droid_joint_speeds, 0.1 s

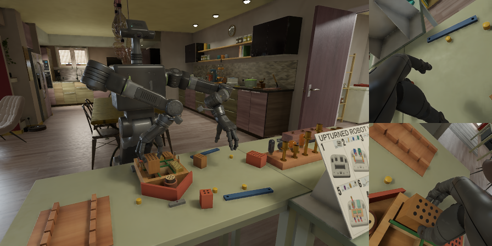R joints 97 8 -117 86 -87 101 -9, 434 -95 121, -1 0 -100, -10 -100 1, 41, tips 15 18 124, 24 74 125, 7 74 126, -10 43 55, -22 42 50. L joints 56 62 -69 118 39 -71 65, 458 269 115, -1 0 -100, -100 -10 1, 96, tips 15 10 123, 24 -102 126, 6 -104 126, -10 -40 66, -21 -39 60. Torso joints 355. Base. Camera 1147 -336 462, -84 47 -26, 49 87 -1

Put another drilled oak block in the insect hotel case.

[-0.03, -0.02, -0.01, -0.03, -0.02, -0.02, 0.00, 0.73, 0.000, 0.000, 0.000, 0.000, 0.000, 0.000, 0.000, 0.000, 0.000, 0.000, 0.000, 0.000, 0.000, 0.000, 0.000, -0.11, 0.20, 0.08, -0.57, 0.14, 0.59, -0.36, 0.00, 0.000, 0.000, 0.000, 0.000, 0.000, 0.000, 0.000, 0.000, 0.000, 0.000, 0.000, 0.000, 0.000, 0.000, 0.000, 0.000, 0.000, 0.000, 0.00]
